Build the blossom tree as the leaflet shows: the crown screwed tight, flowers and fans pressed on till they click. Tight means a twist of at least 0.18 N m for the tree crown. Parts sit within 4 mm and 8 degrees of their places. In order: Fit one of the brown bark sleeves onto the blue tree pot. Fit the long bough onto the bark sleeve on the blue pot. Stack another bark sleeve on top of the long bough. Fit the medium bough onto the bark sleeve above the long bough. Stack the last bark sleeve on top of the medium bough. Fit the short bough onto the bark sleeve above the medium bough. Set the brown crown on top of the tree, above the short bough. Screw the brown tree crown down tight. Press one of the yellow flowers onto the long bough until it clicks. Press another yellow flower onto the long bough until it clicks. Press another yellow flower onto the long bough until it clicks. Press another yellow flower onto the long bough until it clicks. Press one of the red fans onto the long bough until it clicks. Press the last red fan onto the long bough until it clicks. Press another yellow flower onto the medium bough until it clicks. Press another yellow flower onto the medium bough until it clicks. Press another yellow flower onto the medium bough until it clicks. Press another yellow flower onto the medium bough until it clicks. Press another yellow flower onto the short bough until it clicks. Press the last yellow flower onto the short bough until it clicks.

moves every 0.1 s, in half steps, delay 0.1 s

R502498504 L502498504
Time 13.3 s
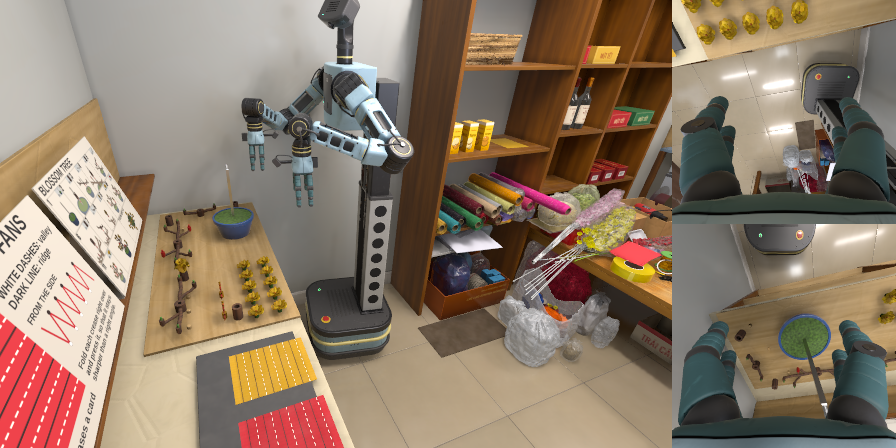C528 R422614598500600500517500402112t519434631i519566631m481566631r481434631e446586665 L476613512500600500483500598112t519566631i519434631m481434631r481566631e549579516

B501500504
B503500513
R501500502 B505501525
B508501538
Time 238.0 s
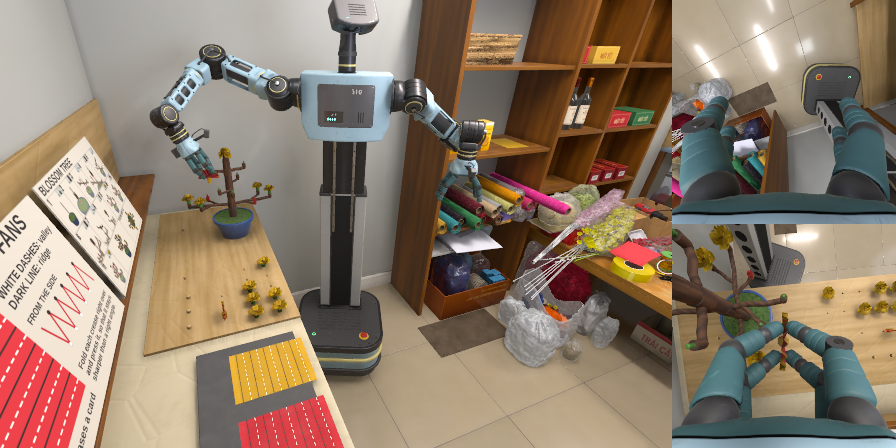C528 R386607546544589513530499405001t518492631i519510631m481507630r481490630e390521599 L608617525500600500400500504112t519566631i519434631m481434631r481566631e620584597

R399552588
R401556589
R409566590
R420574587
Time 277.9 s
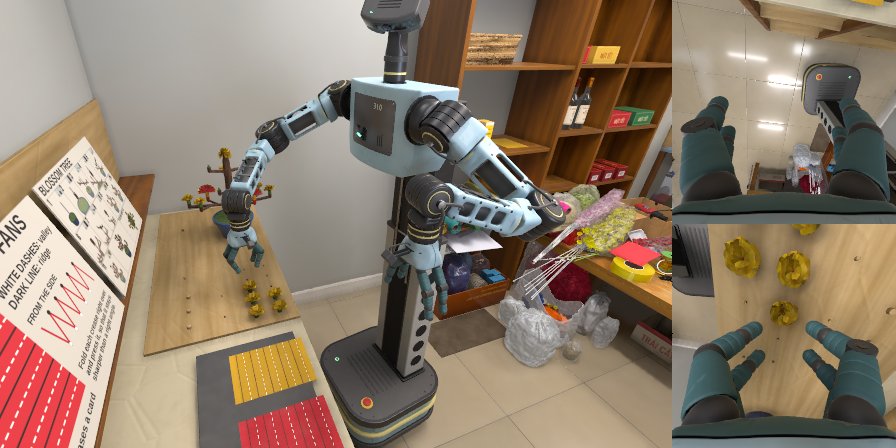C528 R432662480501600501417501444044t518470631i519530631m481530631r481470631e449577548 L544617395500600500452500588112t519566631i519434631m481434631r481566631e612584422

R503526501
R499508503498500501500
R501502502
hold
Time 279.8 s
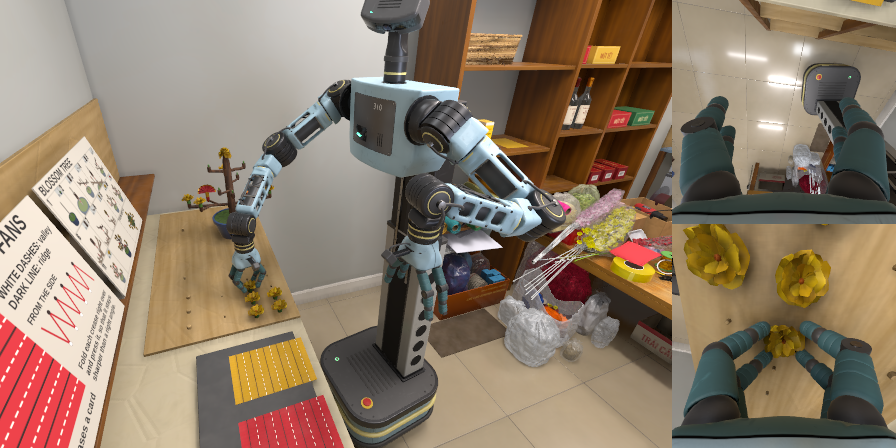C528 R433679479500600500419500442028t518479631i519524631m481521631r481479631e455584541 L544617395500600500452500588112t519566631i519434631m481434631r481566631e612584422

Rt500505500i500496500m500495500r500505500
R501500502t500499500i500496500m500501500
Rt500501500i500500501m500499500r500501500
Rt500505498i500494498m500492497r500506497
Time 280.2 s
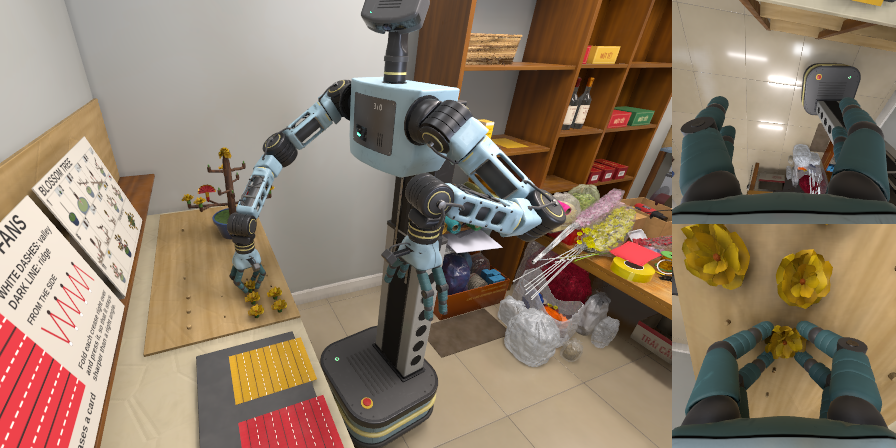C528 R433679479500600500419500442023t518481631i519520631m481520631r481482631e455584541 L544617395500600500452500588112t519566631i519434631m481434631r481566631e612584422

Rt500510497i500488496m500485495r500512495
hold
hold
R501484502
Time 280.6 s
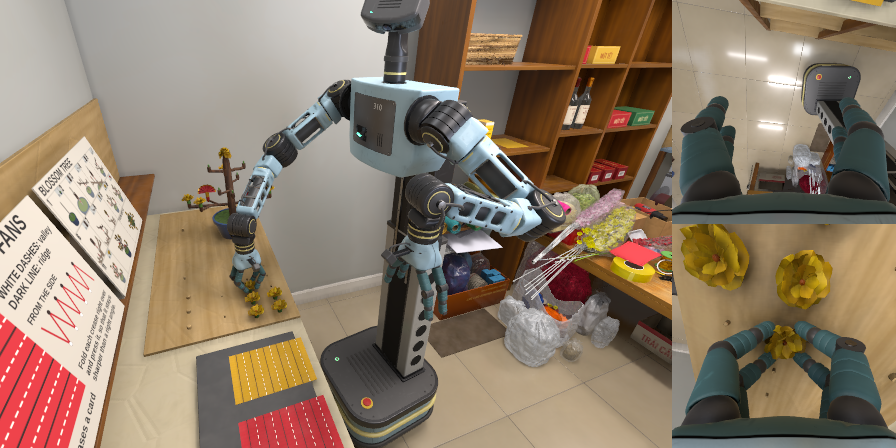C528 R433679479500600500419500441018t519484631i519518630m481518631r481484630e456584540 L544617395500600500452500588112t519566631i519434631m481434631r481566631e612584422

R502468504t500508497i500490496r500511496
R504442514i500489496m500487495
R509422526t500509497i500488496m500486495r500512496e461458556
R515404548t499510496i500486495m500484494r500514495e456448578
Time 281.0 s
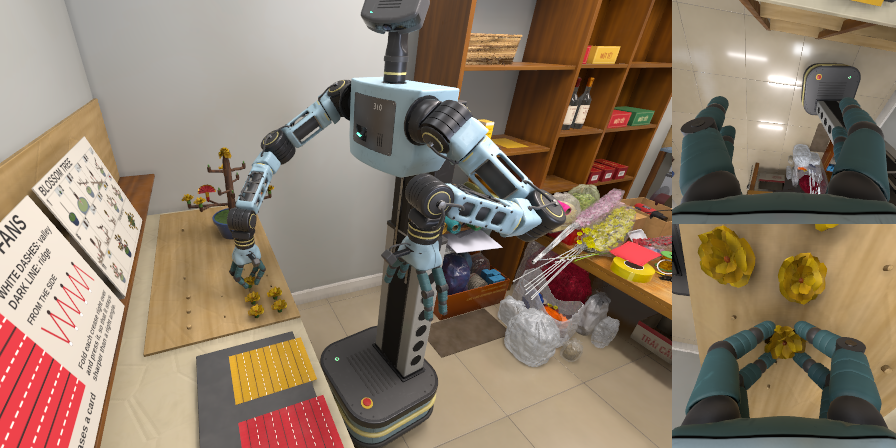C528 R433673479500600500419499441018t519484630i519518630m481517630r481484630e453583543 L544617395500600500452500588112t519566631i519434631m481434631r481566631e612584422

R521396567i500485494m500483493r500515494e461446596
R522396586
R522400595
R520404600r500514495
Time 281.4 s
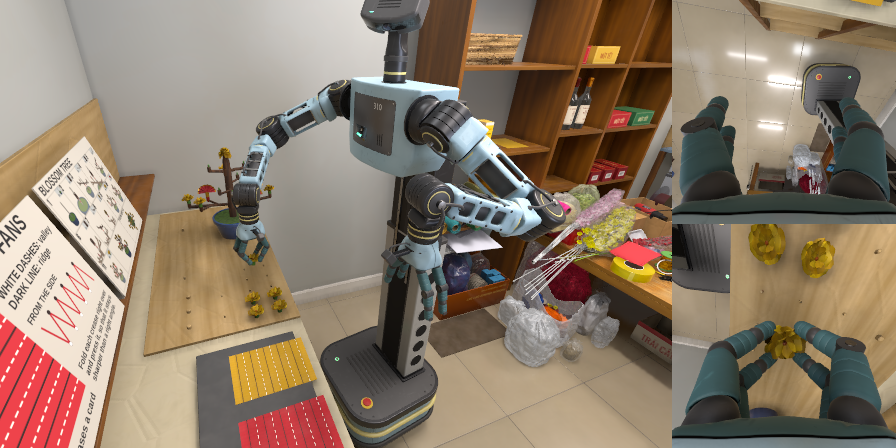C528 R436656490499600499419498441017t519484630i519518630m481517630r481485630e447574559 L544617395500600500452500588112t519566631i519434631m481434631r481566631e612584422

R520408605
R517410608
R514414612
R510418613
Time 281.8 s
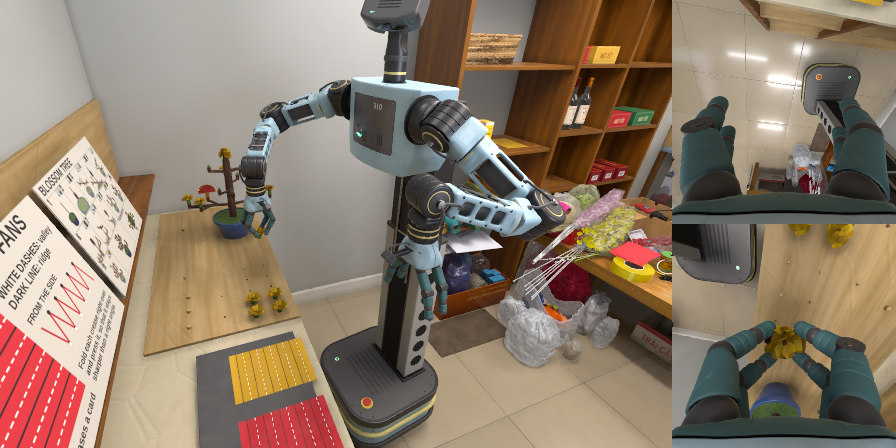C528 R439641507499600499419498441017t519484630i519518630m481517630r481485630e447565578 L544617395500600500452500588112t519566631i519434631m481434631r481566631e612584422

R507420615
R501424617
R498426619
R494430621
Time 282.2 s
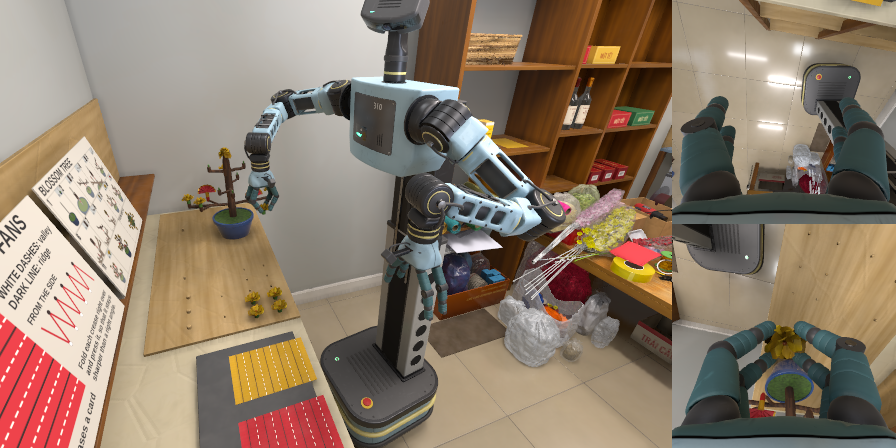C528 R440628526499600499419499441017t519484630i519518630m481517630r481485630e454556597 L544617395500600500452500588112t519566631i519434631m481434631r481566631e612584422

R490432622
R485436625
R480438624
R472442626e592462556
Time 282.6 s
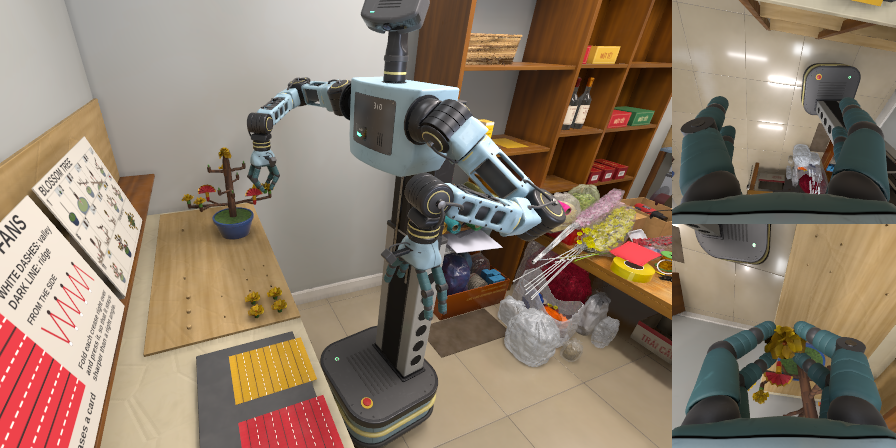C528 R438617546499600499419499441017t519484630i519518630m481517630r481485630e468546612 L544617395500600500452500588112t519566631i519434631m481434631r481566631e612584422

R468448626e587472545
R459452625502500499500
R454458625
R445464624
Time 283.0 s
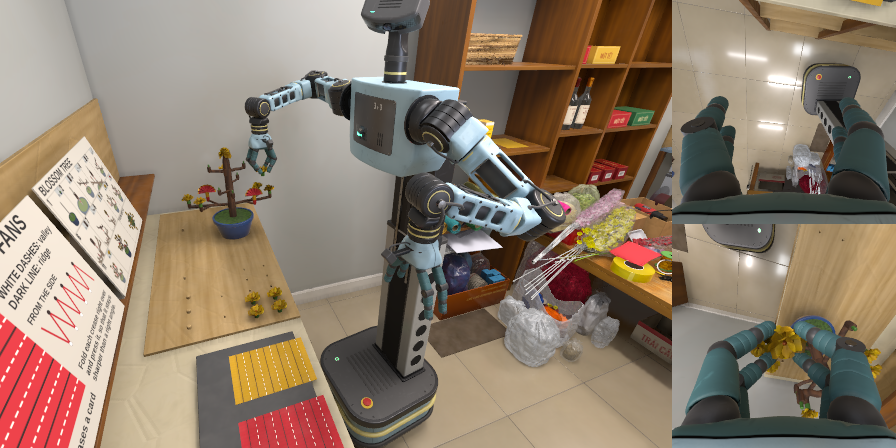C528 R433608566500600499419499441017t519484630i519518630m481517630r481485630e483541621 L544617395500600500452500588112t519566631i519434631m481434631r481566631e612584422

R439472620
R431480617
R423488612
R414500608
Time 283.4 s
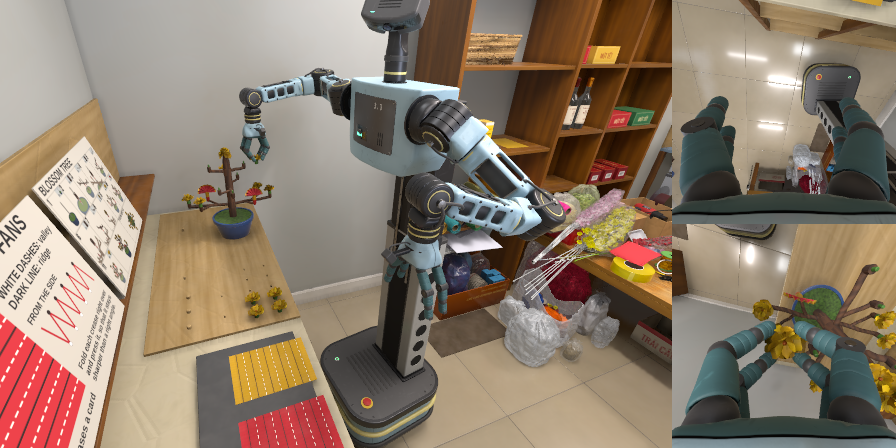C528 R422604586500600499419500441017t519484630i519518630m481517630r481485630e489539623 L544617396500600500452500588112t519566631i519434631m481434631r481566631e612584422

R406514600
R403536582
R402554560
R423566529i501485494m501483493r501514494
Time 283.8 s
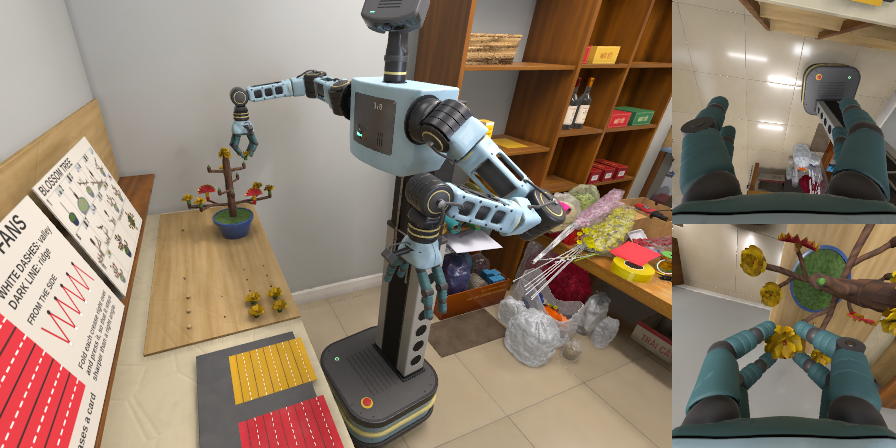C528 R407607602501600499419500441017t519484630i519518630m481517630r481485630e482540620 L544617396500600500452500588112t519566631i519434631m481434631r481566631e612584422

R451566504i501485494m501483493r501514494
R476548491i501485494m501483493r501514494
Ri501485494m501483493r501514494
Ri501485494m501483493r501514494
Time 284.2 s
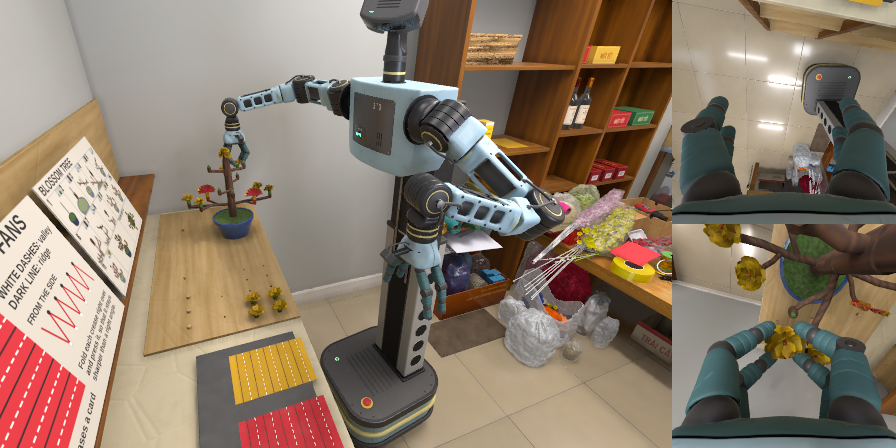C528 R398616604501600500419500441017t519484630i519518630m481517630r481485630e473544615 L543617396500600500452500588112t519566631i519434631m481434631r481566631e612584422

Ri501485494m501483493r501514494
Ri501485494m501483493r501514494
Ri501485494m501483493r501514494
Ri502485494m502483493r502514494
Ri502485494m502483493r502514494
R504498498i502485494m502483493r502514494
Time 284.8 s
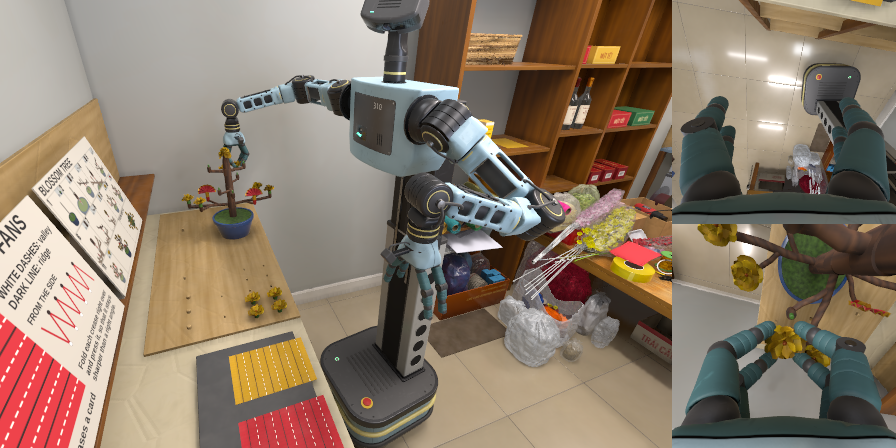C528 R398617604500600500419500441017t519484630i519518630m481517630r481485630e472544615 L544617396500600500452500588112t519566631i519434631m481434631r481566631e612584422

Ri502485494m502483493r502514494
R504498498i502485494m502483493r502514494
Ri502485494m502483493r502514494
Ri502485494m502483493r502514494
Ri502485494m502483493r502514494
Ri502485494m502483493r502514494
R503498497i502485494m502483493r502514494
R504498494i502485494m502483493r502514494
R504500489i502485494m502483493r502514494
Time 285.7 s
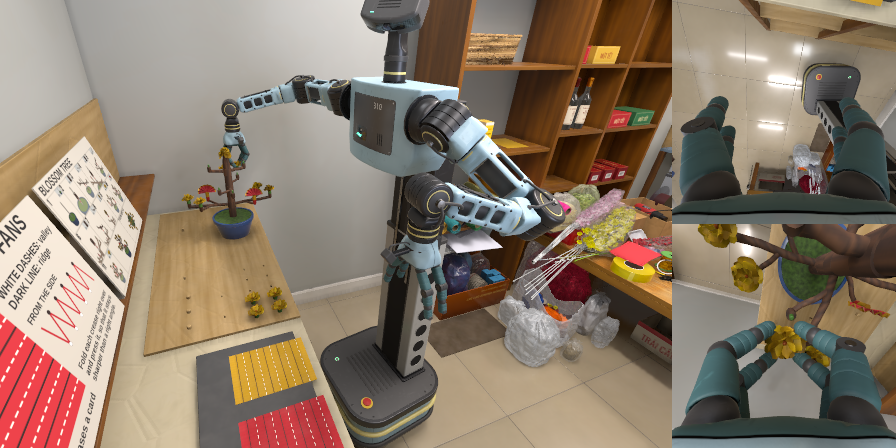C528 R399617603500600500419500441017t519484630i519518630m481517630r481485630e472544615 L544617396500600500452500588112t519566631i519434631m481434631r481566631e612584422

R506500489i502485494m502483493r502514494
R505500487i502485494m502483493r502514494
R505500487i502485494m502483493r502514494
R503500488i502485494m502483493r502514494
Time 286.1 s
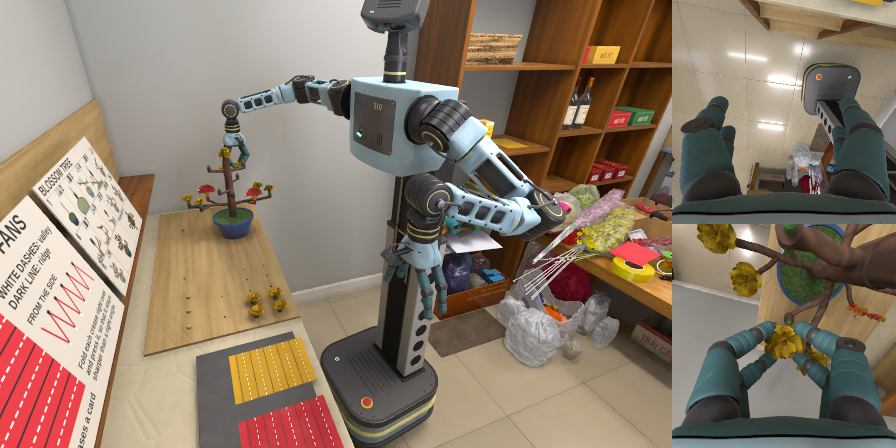C528 R399617601500600500419500441017t519484630i519518630m481517630r481485630e472544615 L544617396500600500452500588112t519566631i519434631m481434631r481566631e612584422

R503500488i502485494m502483493r502514494
R503502488i502485494m502483493r502514494
R506504489i502485494m502483493r502514494
R505508491i502485494m502483493r502514494
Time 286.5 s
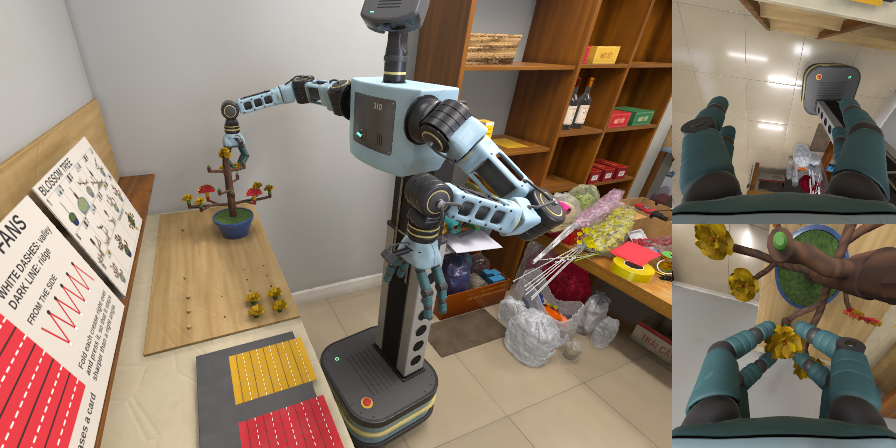C528 R399618599500600500419500441017t519484630i519518630m481517630r481485630e472544615 L544617396500600500452500588112t519566631i519434631m481434631r481566631e612584422

R505510496i502485494m502483493r502514494
R504512498i502485494m502483493r502514494
R502512499i502485494m502483493r502514494
R502512499i502485494m502483493r502514494
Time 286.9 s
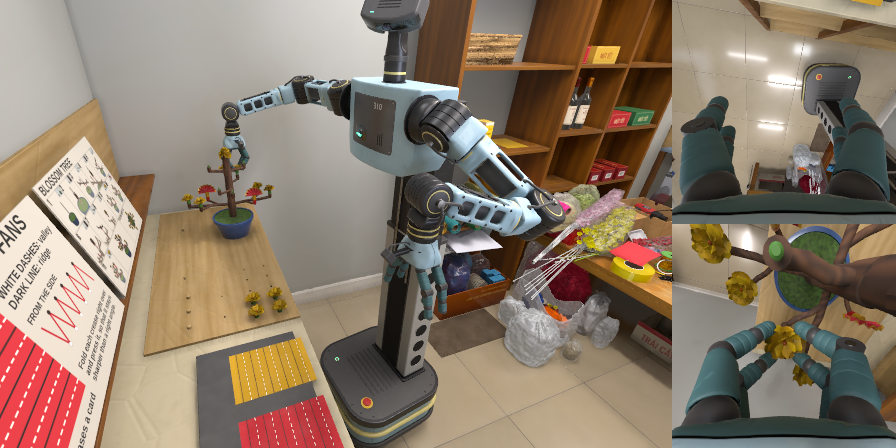C528 R399620598500600500419500441017t519484630i519518630m481517630r481485630e472545615 L544617396500600500452500588112t519566631i519434631m481434631r481566631e612584422

R502510499i502485494m502483493r502514494
R502508499i502485494m502483493r502514494
Ri502485494m502483493r502514494
Ri503485494m503483493r503514494
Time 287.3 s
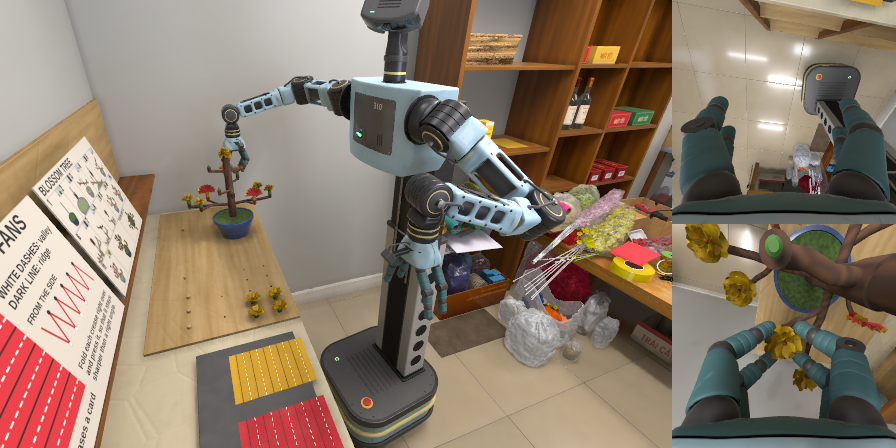C528 R399621598500600500419500441017t519484630i519518630m481517630r481485630e471545614 L544617396500600500452500588112t519566631i519434631m481434631r481566631e612584422

Ri503485494m503483493r503514494
Ri503485494m503483493r503514494
Ri503485494m503483493r503514494
R502500499i503485494m503483493r503514494
Ri503485494m503483493r503514494
Ri503485494m503483493r503514494
Ri503485494m503483493r503514494
Ri503485494m503483493r503514494
Ri503485494m503483493r503514494
Ri503485494m503483493r503514494
Ri503485494m503483493r503514494
Rt499509497i503486495m503484494r503513495
Rt499504499i501493498m501492498r501507498
Rt500499500i500501500m500501500r500499500
R503502501t500498500i500502500m500502500r500498500
Rt500496500i500504500m500504500r500496500
Rt500488500i500512500m500511500r500488500
Rt500486500i500514500m500513500r500485500
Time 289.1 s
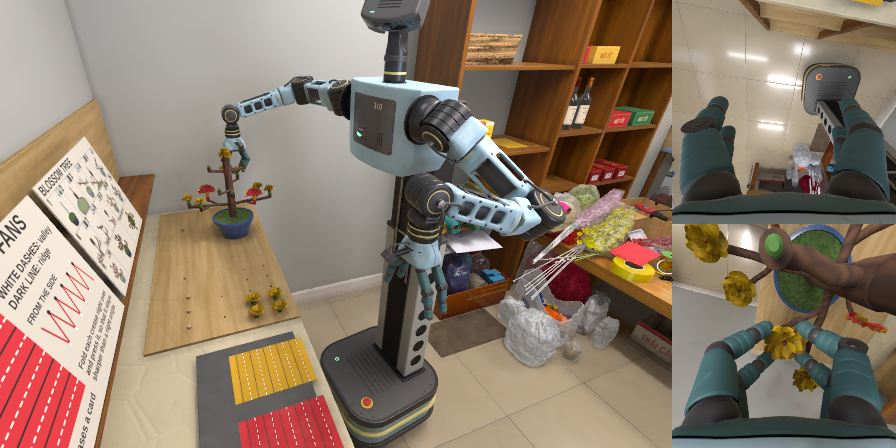C528 R399621598500600500419500441024t519481630i519521630m481521631r481481630e471545614 L544617395500600500452500588112t519566631i519434631m481434631r481566631e612584422

Rt500491500i500510500m500509500r500489500
Ri500502500m500503500r500496500
hold
Ri500498501
hold
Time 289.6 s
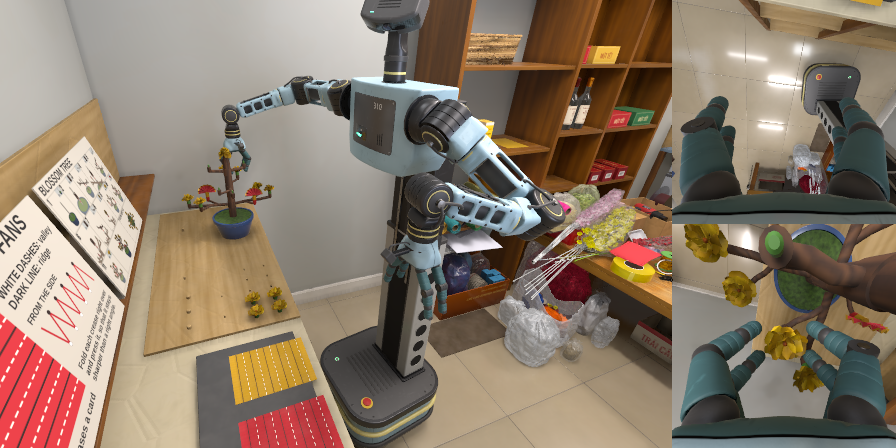C528 R399622599500600500419500441044t519470631i519530631m481530631r481470631e471545614 L544617395500600500452500588112t519566631i519434631m481434631r481566631e612584422

R502498499
R502490499
R502476499
R502452499
R502426499
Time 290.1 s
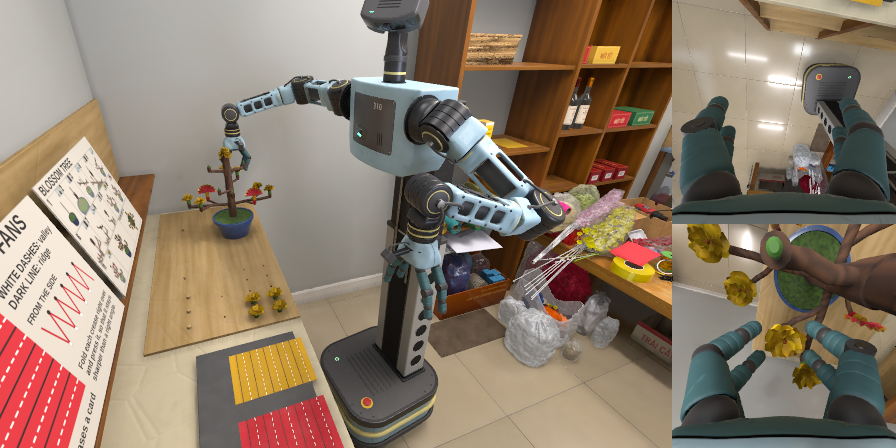C528 R399620598500600500419500441044t519470631i519530631m481530631r481470631e471545615 L544617396500600500452500588112t519566631i519434631m481434631r481566631e612584422

R503400501
R504382500
R502370499
R502364499
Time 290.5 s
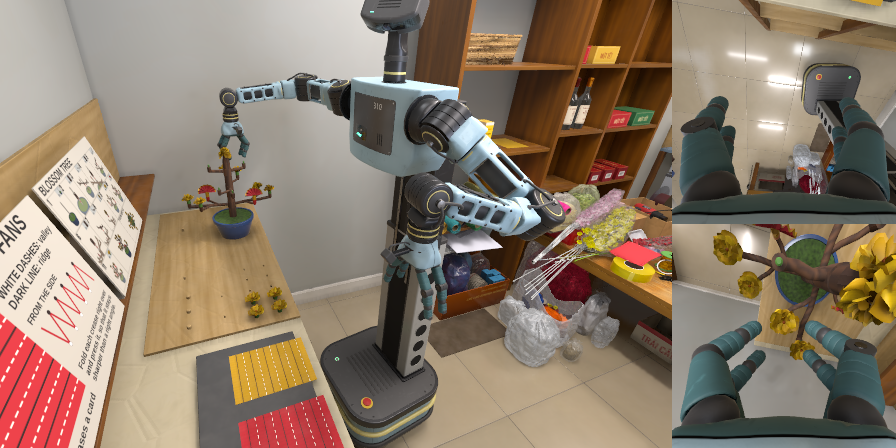C528 R399603598499600500419499441044t519470631i519530631m481530631r481470631e474543616 L544617396500600500452500588112t519566631i519434631m481434631r481566631e612584422

R502374499
R501392497
R502426499
R501458497
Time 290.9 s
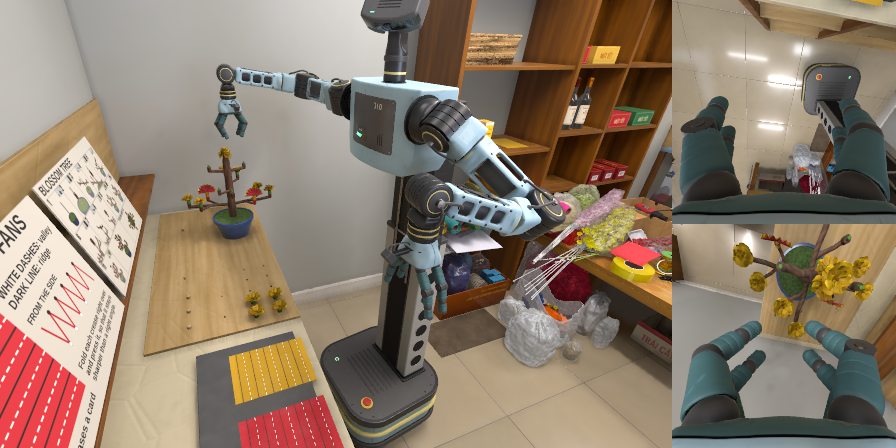C528 R399583598499600500419499441044t519470631i519530631m481530631r481470631e473542616 L544617395500600500452500588112t519566631i519434631m481434631r481566631e612584422

R502484499
hold
hold
B500501502
B499504511
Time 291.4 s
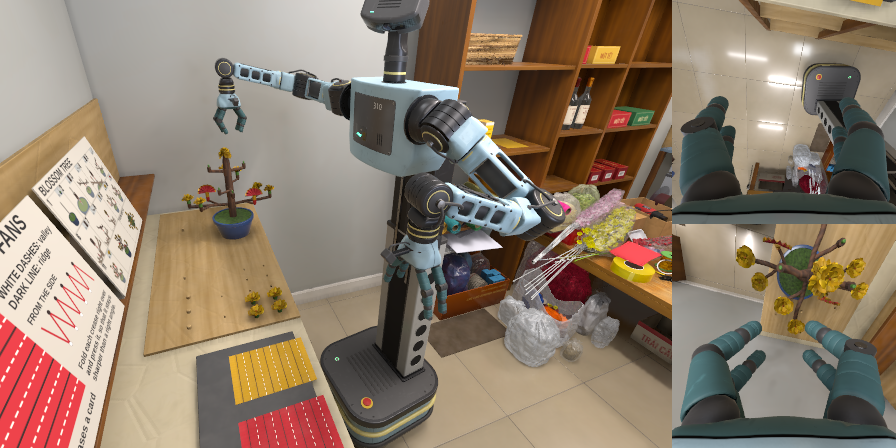C528 R399580598500600500419500441044t519470631i519530631m481530631r481470631e472542615 L544617396500600500452500588112t519566631i519434631m481434631r481566631e612584422

B499509526
B498515543
B497521557
B495524566
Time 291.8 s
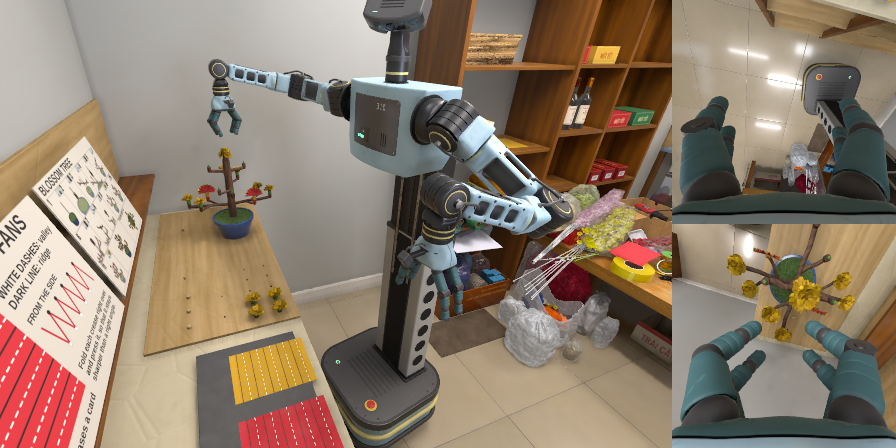C528 R395581585500600500423500436044t519470631i519530631m481530631r481470631e467542606 L553617393500600500446500584112t519566631i519434631m481434631r481566631e620584424

B495525568
B496523565
B496520558
B497516545
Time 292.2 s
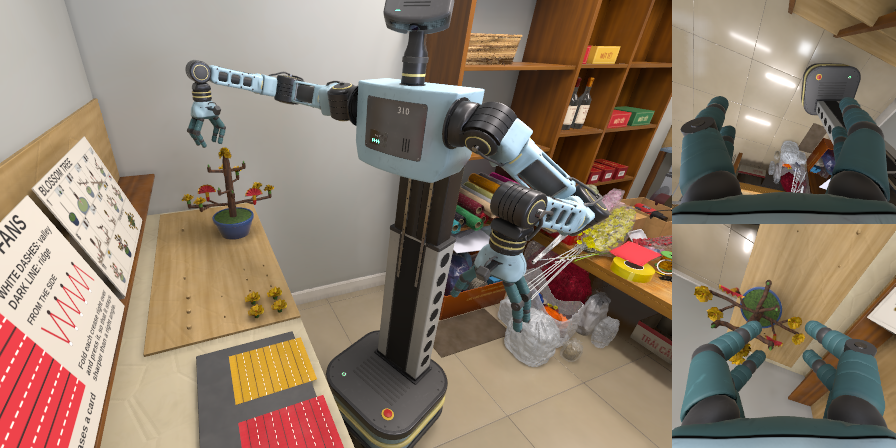C528 R392580545500600500437500423044t519470631i519530631m481530631r481470631e458542581 L584617387500600500431500572112t519566631i519434631m481434631r481566631e643584431

B498510528
B500504511
hold
hold
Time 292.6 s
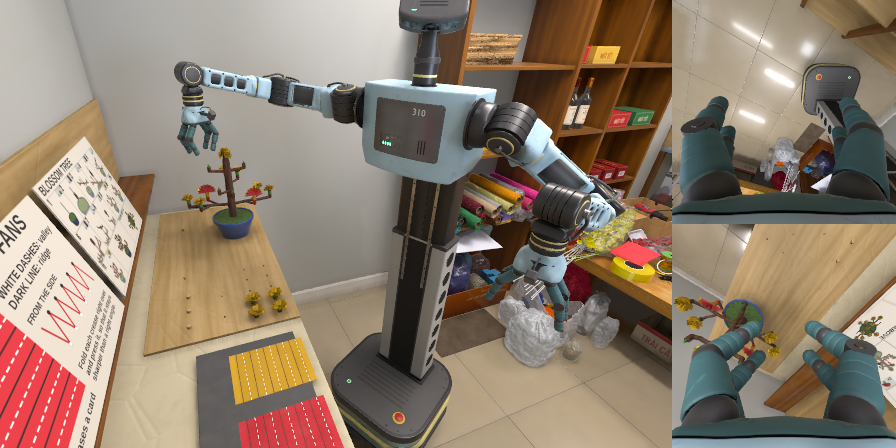C528 R393580527500600500444500417044t519470631i519530631m481530631r481470631e455542568 L599617387500600500424499566112t519566631i519434631m481434631r481566631e653584436

hold
hold
hold
hold
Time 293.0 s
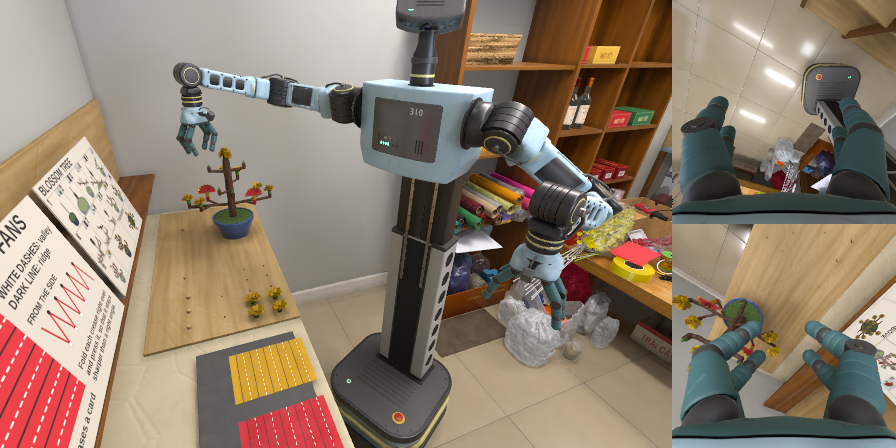C528 R392580528500600500444500417044t519470631i519530631m481530631r481470631e455542568 L597617387500600500425500566112t519566631i519434631m481434631r481566631e653584435

hold
hold
R508508492500498500500
R516520482500496500500
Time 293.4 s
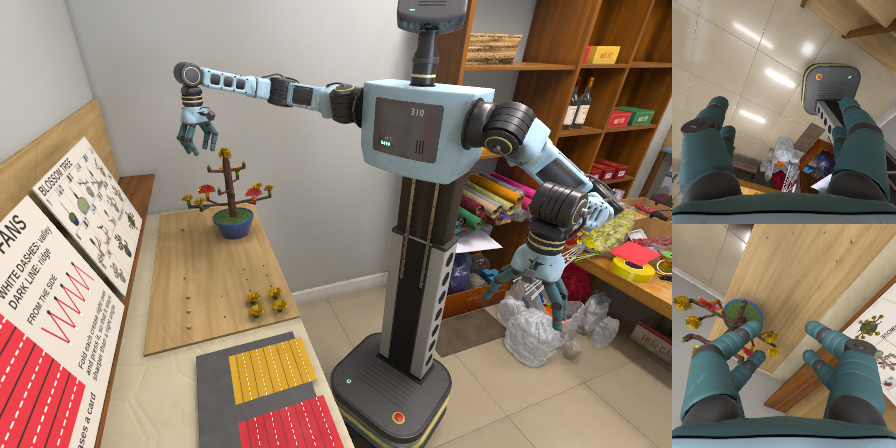C528 R392580527500600500444500417044t519470631i519530631m481530631r481470631e455542568 L598617387500600500425500566112t519566631i519434631m481434631r481566631e653584435

R528536464500492500500
R537550449500488500500
R547566433500484500500
R554578424500480500500
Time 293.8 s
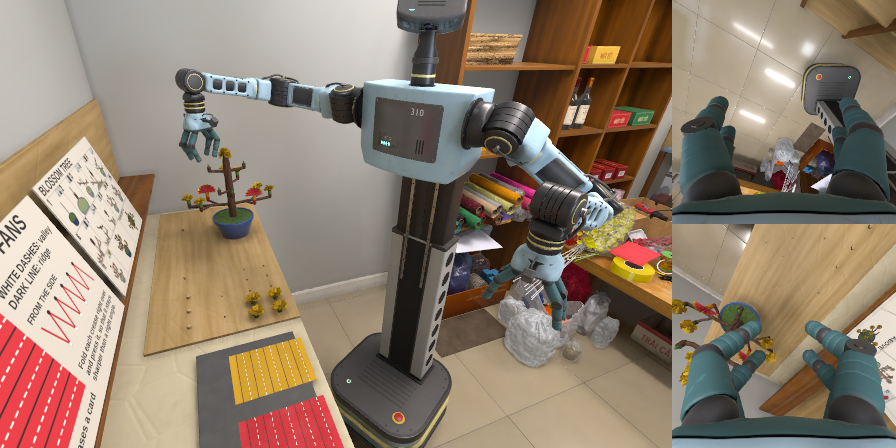C528 R395585523500600500447500415044t519470631i519530631m481530631r481470631e455542569 L598617387500600500425500566112t519566631i519434631m481434631r481566631e653584435

R559584420498476501500
R558586418497472499500
R560588417497470499500
R558588418497468499500
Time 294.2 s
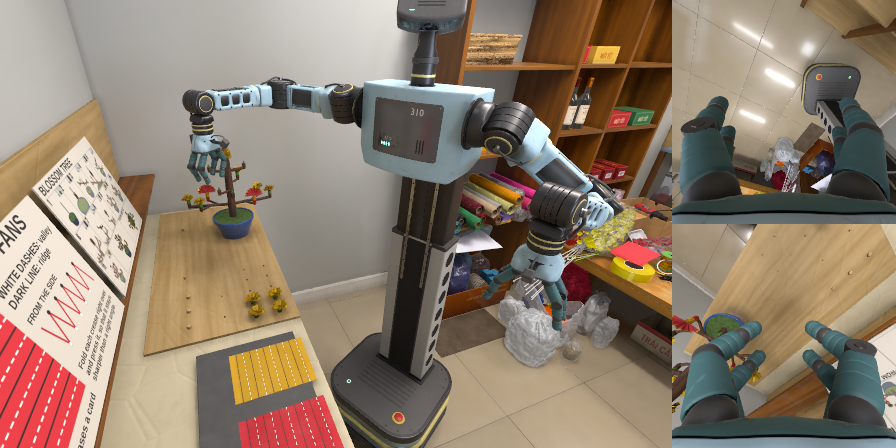C528 R404599510499600501458500409044t519470631i519530631m481530631r481470631e454543567 L598617387500600500425500566112t519566631i519434631m481434631r481566631e653584435

R558586418497466499500
R559586420499466498500
R559586420500466500500
R557586421498466501500
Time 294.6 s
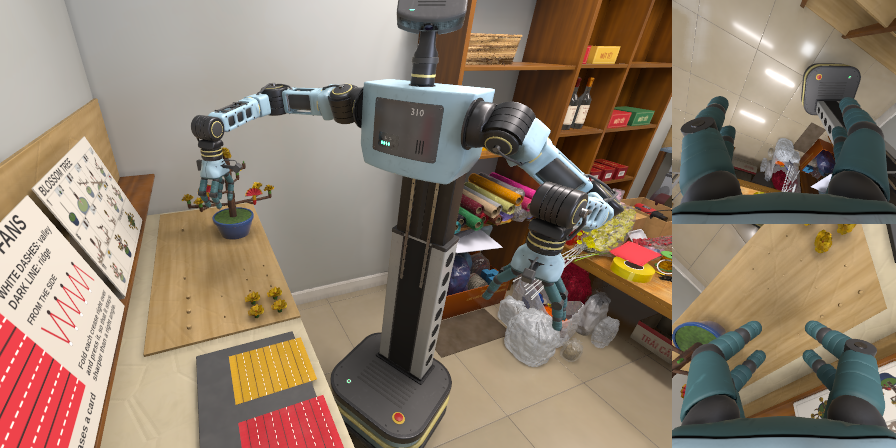C528 R413614495500600500476500403044t519470631i519530631m481530631r481470631e450547561 L598617387500600500425500566112t519566631i519434631m481434631r481566631e653584435

R557586421498464501500
R557586421498464501500e480540435
R557588421498464501500e482542429
R555588421498466501500
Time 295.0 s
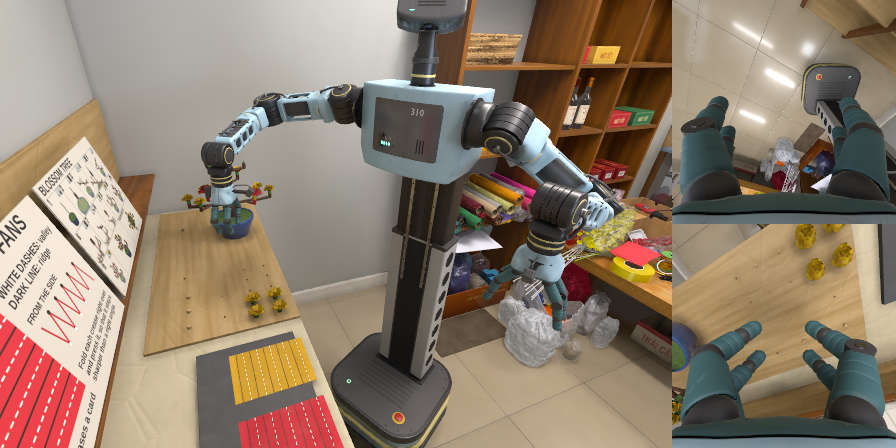C528 R422629482500600501496501400044t519470631i519530631m481530631r481470631e446554552 L598617387500600500425500566112t519566631i519434631m481434631r481566631e653584435

R555588421498468501500
R555588421498468501500
R555590421498470501500
R555592421498472501500
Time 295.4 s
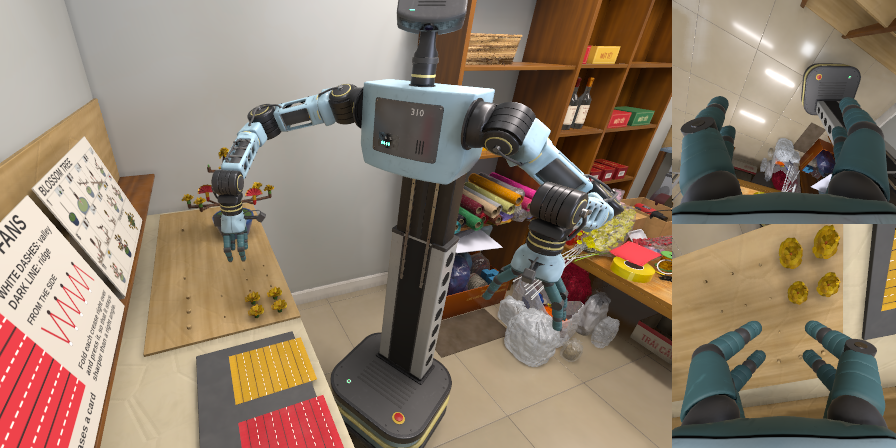C528 R431644468500600500515500401044t519470631i519530631m481530631r481470631e444562539 L598617387500600500425500566112t519566631i519434631m481434631r481566631e653584435

R553594422498476501500
R551594427498478501500
R543586440498482501500
R532574458498486501500
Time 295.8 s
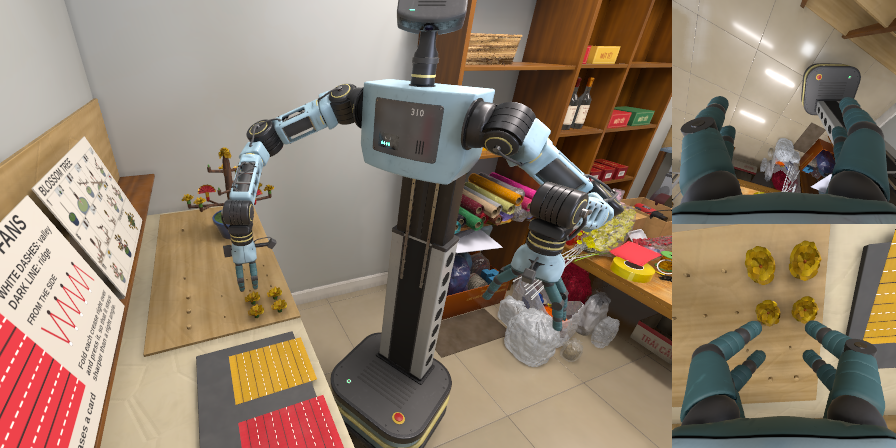C528 R440659455501600500530500405044t519470631i519530631m481530631r481470631e447572524 L598617387500600500425500566112t519566631i519434631m481434631r481566631e653584435

R518548477
hold
hold
hold
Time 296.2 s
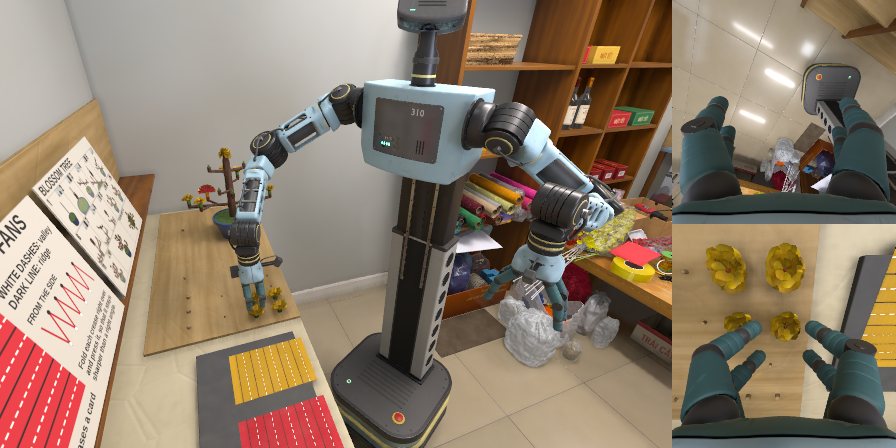C528 R444669449501600500536500407044t519470631i519530631m481530631r481470631e451578516 L598617387500600500425500566112t519566631i519434631m481434631r481566631e653584436

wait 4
R499500503
hold
R499500503
hold
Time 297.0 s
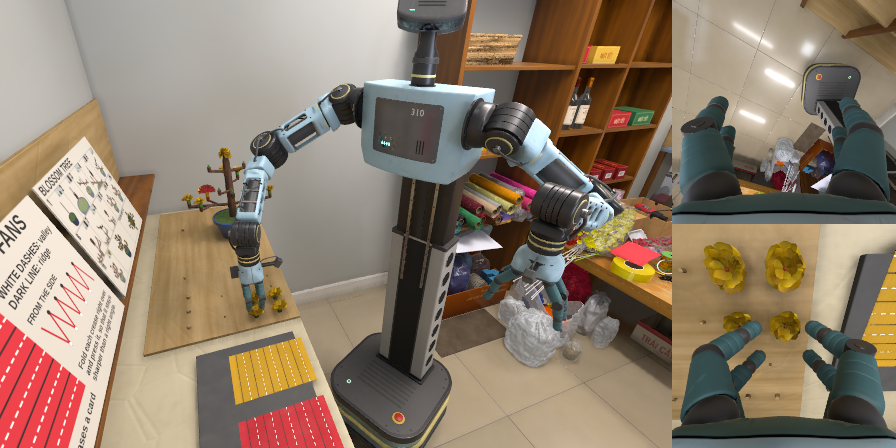C528 R444670449500600500536500407044t519470631i519530631m481530631r481470631e451578516 L598617387500600500425500566112t519566631i519434631m481434631r481566631e653584435

hold
R504514500501500502500t500504501i500495500m500495501r500504501
R508530499e509510481
R508544499t500505500i500495500m500495500r500504500
R504546500t500505500i500495500m500494500r500505500
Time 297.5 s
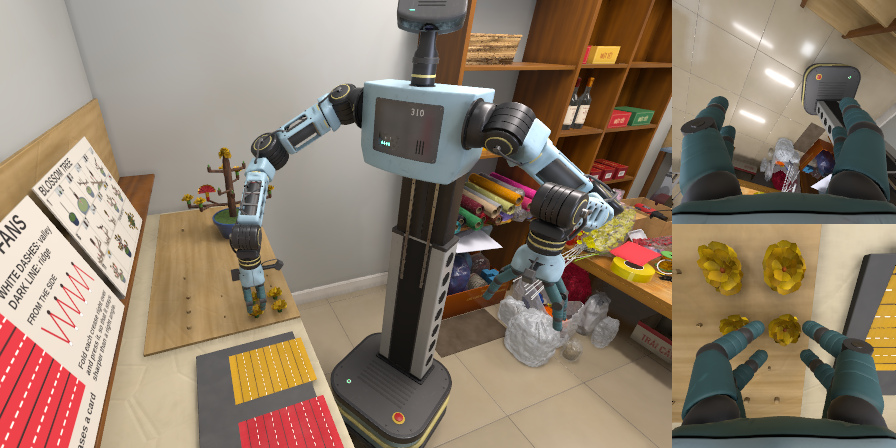C528 R444673449500600500536500407037t519473631i519526631m481526632r481473631e451579515 L598617387500600500425500566112t519566631i519434631m481434631r481566631e653584435

R501536502t500505500i500495500m500494500r500506500
R502524504t500505500i500495500m500494500
R501512502t500505500i500495500m500494500r500505500
Rt500505500i500495500m500494500r500506500
